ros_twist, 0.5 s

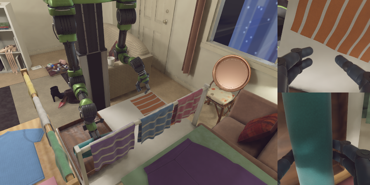R 533 -295 108, 45 2 -89, 89 3 45, 56, tips 0 -54 145, 12 19 147, -12 18 147. L 348 203 183, 1 0 -100, 96 29 1, 40, tips 0 29 145, 12 -28 147, -12 -28 147. Base. Camera 1213 -531 1004, -63 50 -59, 60 80 5

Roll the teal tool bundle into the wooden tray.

right_twist: {linear: {x: 0.000, y: 0.000, z: 0.000}, angular: {x: 0.00, y: 0.00, z: 0.00}}
right_gripper: {position: 0.041}
right_thumb: {thumb_x: 0.000, thumb_y: 0.000, thumb_z: 0.000}
right_index: {index_x: 0.000, index_y: 0.000, index_z: 0.000}
right_middle: {middle_x: 0.000, middle_y: 0.000, middle_z: 0.000}
left_twist: {linear: {x: 0.000, y: 0.000, z: 0.000}, angular: {x: 0.00, y: 0.00, z: 0.00}}
left_gripper: {position: 0.040}
left_thumb: {thumb_x: 0.000, thumb_y: 0.000, thumb_z: 0.000}
left_index: {index_x: 0.000, index_y: 0.000, index_z: 0.000}
left_middle: {middle_x: 0.000, middle_y: 0.000, middle_z: 0.000}
cmd_vel: {linear: {x: 0.000, y: 0.000}, angular: {z: 0.000}}
